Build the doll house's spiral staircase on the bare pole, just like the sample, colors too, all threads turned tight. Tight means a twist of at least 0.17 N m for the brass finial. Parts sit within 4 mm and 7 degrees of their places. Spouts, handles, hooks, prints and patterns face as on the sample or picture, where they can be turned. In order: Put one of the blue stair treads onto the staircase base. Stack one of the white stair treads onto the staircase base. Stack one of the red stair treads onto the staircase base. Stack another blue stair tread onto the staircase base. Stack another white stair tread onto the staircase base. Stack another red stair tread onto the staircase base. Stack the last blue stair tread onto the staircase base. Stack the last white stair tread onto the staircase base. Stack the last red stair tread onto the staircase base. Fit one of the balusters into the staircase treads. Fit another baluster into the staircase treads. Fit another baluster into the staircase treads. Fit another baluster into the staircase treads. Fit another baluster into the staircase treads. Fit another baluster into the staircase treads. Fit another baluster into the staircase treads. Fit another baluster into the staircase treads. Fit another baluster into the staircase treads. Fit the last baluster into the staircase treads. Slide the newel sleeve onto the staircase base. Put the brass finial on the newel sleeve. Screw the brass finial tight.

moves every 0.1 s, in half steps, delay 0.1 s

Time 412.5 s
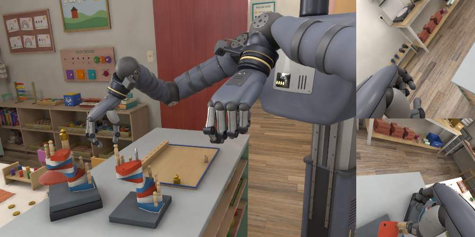C515 R444569448509600503405510469030t514525624i524570625m507569625r490541566l479539560e491549524 L521547374500600500575500566009t518470606i518436607m507456574r490460566l478461559e583517325

R500518504
R500526504
R497534503
R497534503t500500501
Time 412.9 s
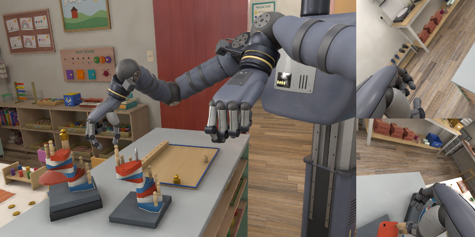C515 R444570448509600503405509469031t515523624i524570625m507569625r490541566l479539560e492550525 L522547374500600500575500566009t518470606i518436607m507456574r490460566l478461559e584517325

R497532503
Rt499503501
hold
Rt500510499
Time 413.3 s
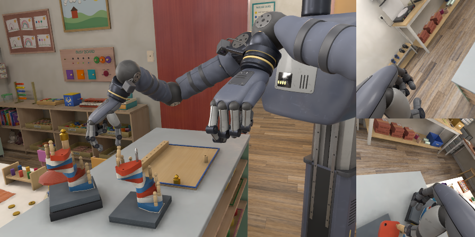C515 R445571449510599503406510469038t515517625i524570625m507569625r490541566l479539560e492550524 L522547374499600500575500566009t518470606i518436607m507456574r490460566l478461559e584517325

Rt500512499
Rt501513498
Rt501514498
Rt501515498
